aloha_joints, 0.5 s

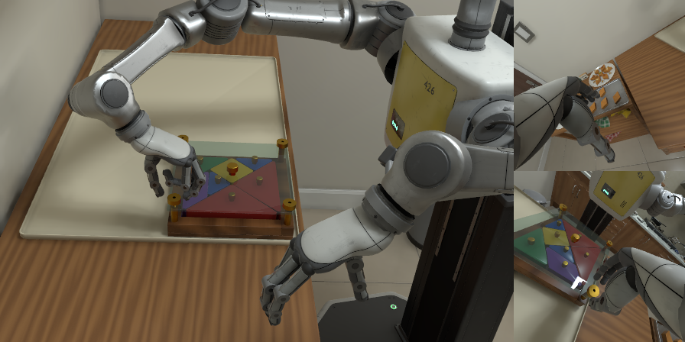R joints 98 25 -105 51 -32 96 49, 605 3 111, -1 2 -100, -97 23 1, 35, tips 14 25 134, 26 76 136, 7 76 135, -11 44 71. L joints 50 121 -44 141 84 -49 53, 473 423 234, 0 0 -100, -100 0 0, 104, tips 9 10 133, 25 -112 135, 6 -113 135, -11 -113 131. Torso joints 627. Base. Camera 714 936 810, -23 -79 -57, -97 24 6
[0.866, 2.116, -0.765, 2.463, 1.469, -0.862, 0.925, 1.00, 0.009, 0.010, 0.133, 0.025, -0.112, 0.135, 0.006, -0.113, 0.135, -0.011, -0.113, 0.131, 1.712, 0.438, -1.841, 0.896, -0.557, 1.684, 0.852, 0.34, 0.014, 0.025, 0.134, 0.026, 0.076, 0.136, 0.007, 0.076, 0.135, -0.011, 0.044, 0.071, 0.627, 0.000, 0.000, 0.000]

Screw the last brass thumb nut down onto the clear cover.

[0.866, 2.115, -0.764, 2.465, 1.468, -0.863, 0.928, 1.00, 0.009, 0.010, 0.133, 0.025, -0.112, 0.135, 0.006, -0.113, 0.135, -0.011, -0.113, 0.131, 1.848, 0.255, -1.928, 0.847, -0.957, 1.926, -0.078, 0.34, 0.014, 0.025, 0.134, 0.026, 0.076, 0.135, 0.007, 0.075, 0.135, -0.011, 0.044, 0.071, 0.627, 0.000, 0.000, 0.000]
